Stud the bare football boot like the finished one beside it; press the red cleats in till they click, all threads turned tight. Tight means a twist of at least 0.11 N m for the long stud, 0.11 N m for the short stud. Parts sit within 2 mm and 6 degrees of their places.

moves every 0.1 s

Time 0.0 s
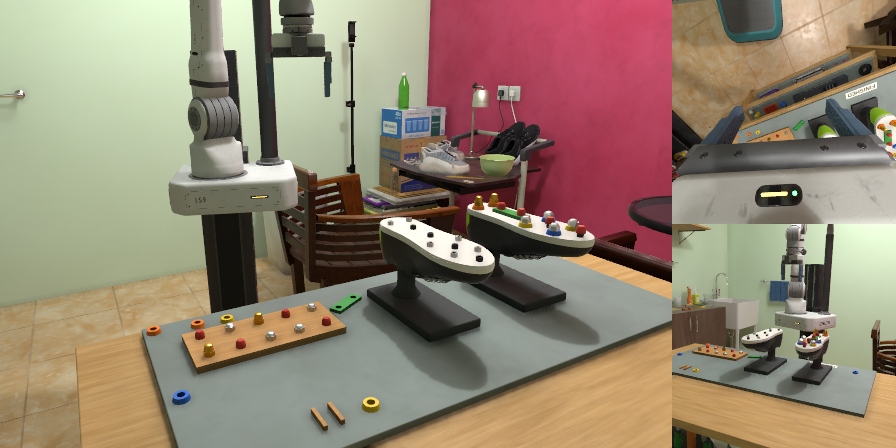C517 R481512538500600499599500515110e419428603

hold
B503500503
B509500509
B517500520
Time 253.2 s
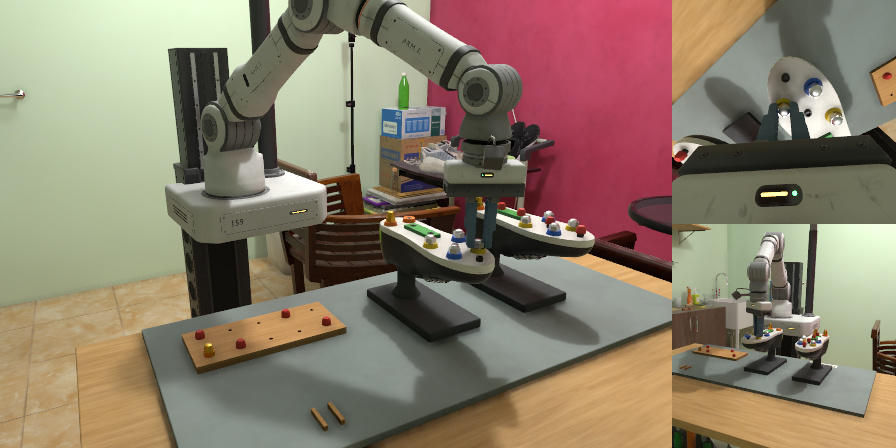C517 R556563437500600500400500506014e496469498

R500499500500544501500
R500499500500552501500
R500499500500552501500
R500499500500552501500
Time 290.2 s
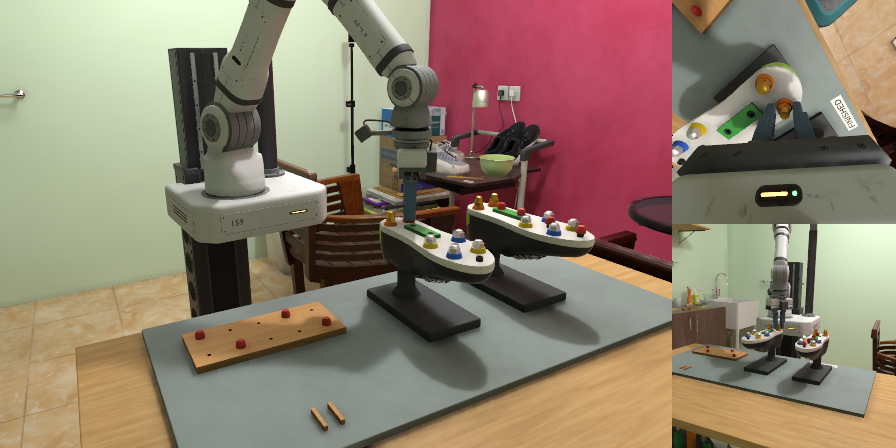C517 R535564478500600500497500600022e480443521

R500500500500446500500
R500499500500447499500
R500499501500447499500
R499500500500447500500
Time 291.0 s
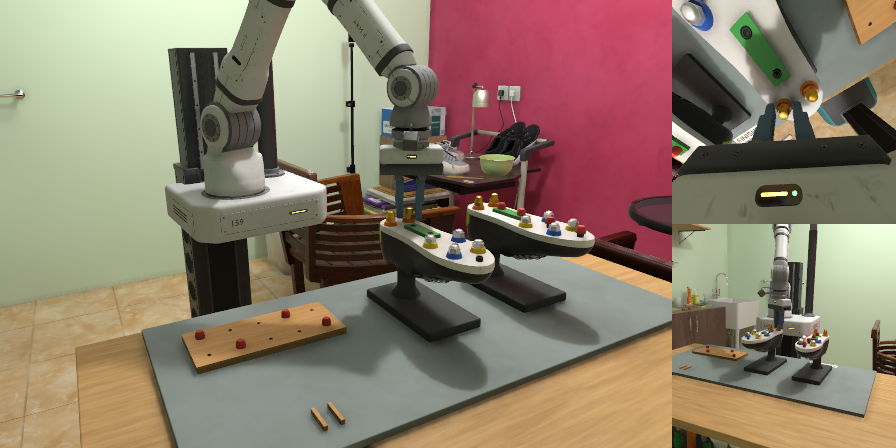C517 R535564478500600500400500499022e480443521

R500500500
hold
R499499500500500500478
hold
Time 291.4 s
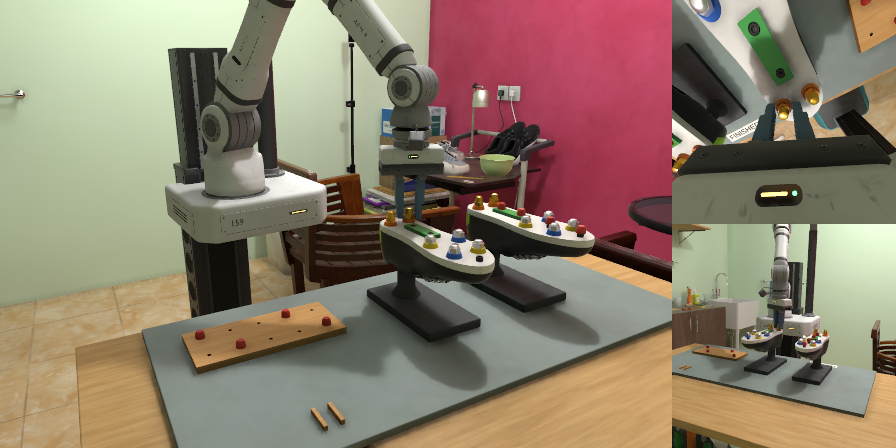C517 R535564478500600500400500495020e480443521

hold
R500500501
hold
hold
R500500501500522500500
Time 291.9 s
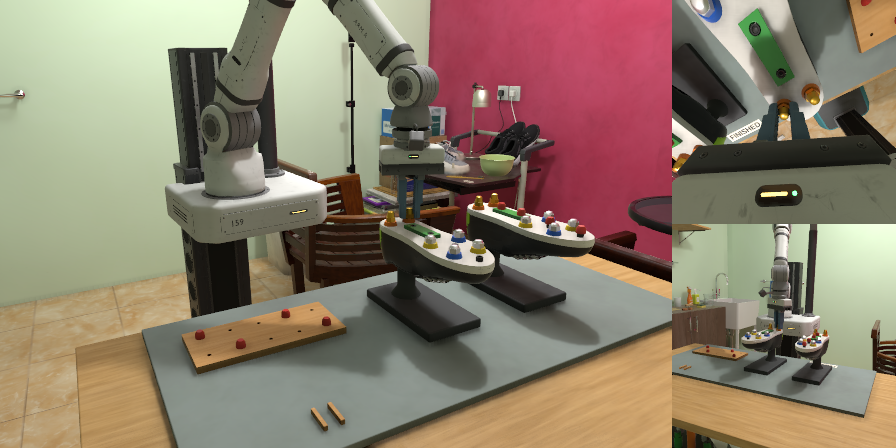C517 R535564478500600500400500495014e480443522

R500500501500545500500
R500500501500554501500
R500500501500554501500
R500500501500554501500
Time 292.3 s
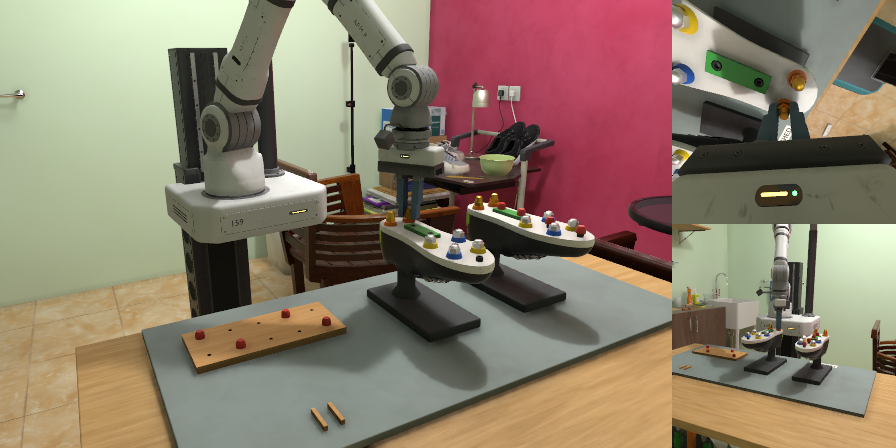C517 R535564478500600500422500563014e480443522

R500500500500554500500
R500500500500554500500
R500500500500553501500
R500500500500553501500
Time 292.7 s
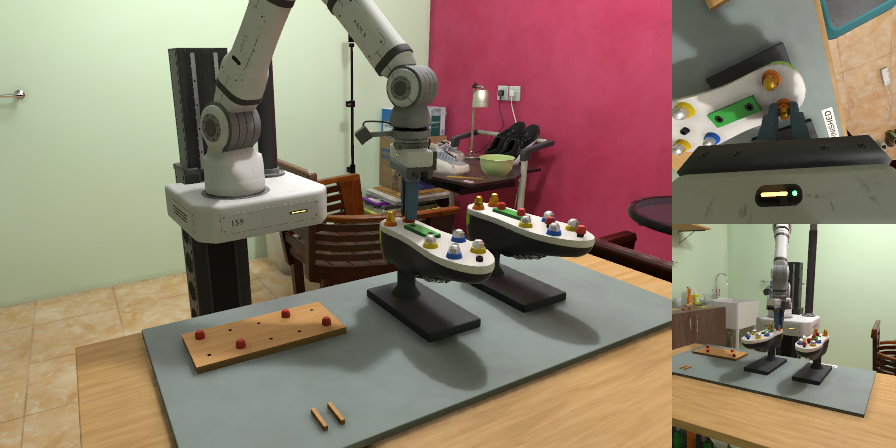C517 R535564478500600500492500600014e480443522

R500500500500554501500
R500500500500554500500
R500500500500553500500
R500500499500553501500
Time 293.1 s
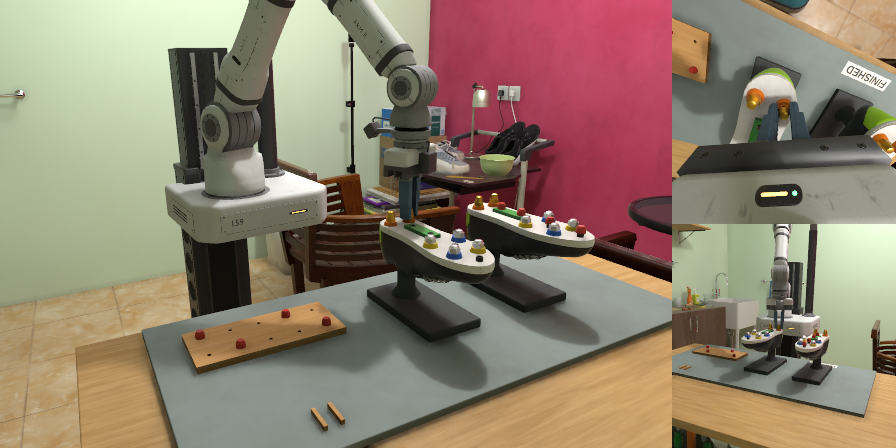C517 R535564478500600500566500575014e480443522

R500500499500554501500
R500500499500554501500
R500500499500553500500
R500500499499553501500
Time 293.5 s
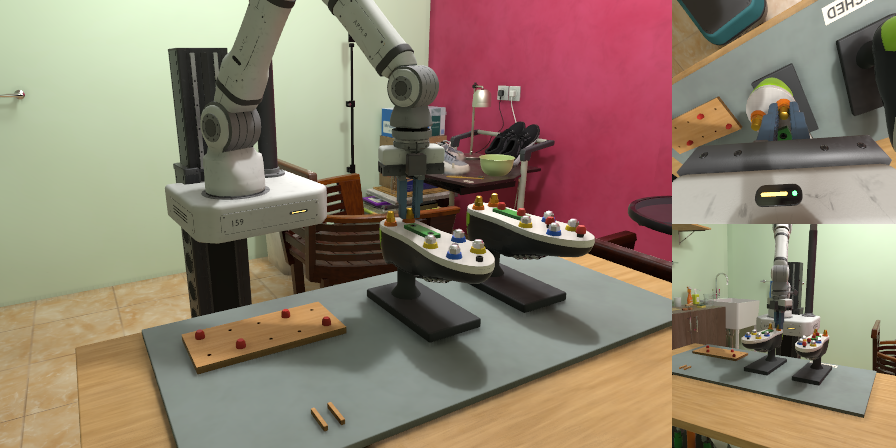C517 R535564478500600501600500504014e480443521

R500500499499554501500
R499500499500554501500
R499500499500551501500
R499499499500541501500
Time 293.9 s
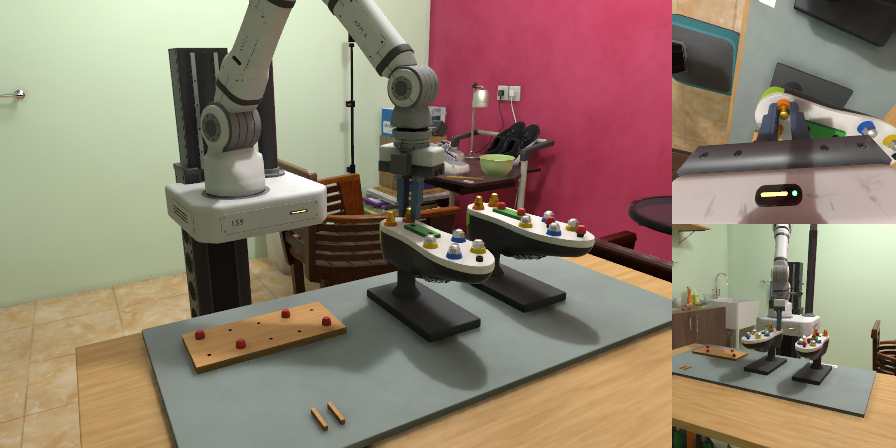C517 R535564478500600501573500432014e480443521

R499499499499529501500
R499499499499519500500
R499499500500512500500
R499499500500507500500
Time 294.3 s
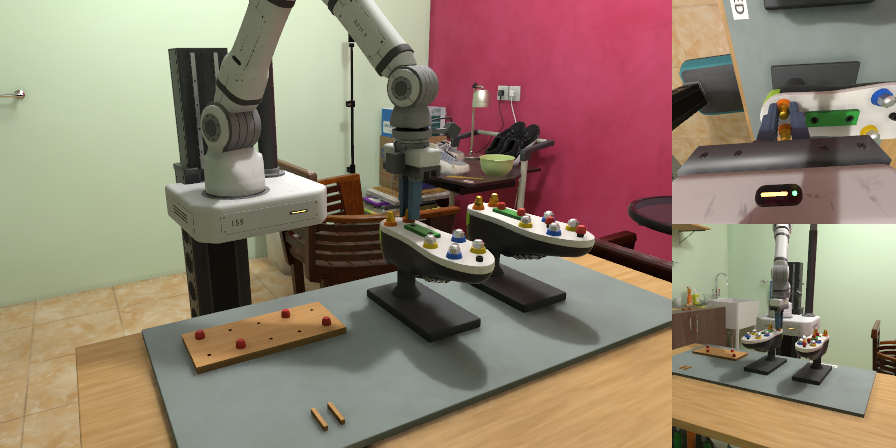C517 R535564478500600500549500413015e480443521

hold
hold
R499499500500501500510
R499499500500501500508
hold
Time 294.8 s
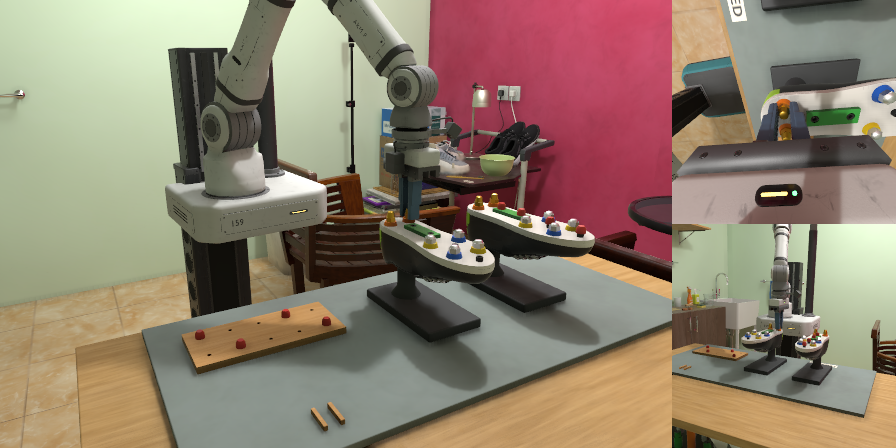C517 R535564478501600500547500412017e480443522

hold
R500500500
hold
hold
R500500500
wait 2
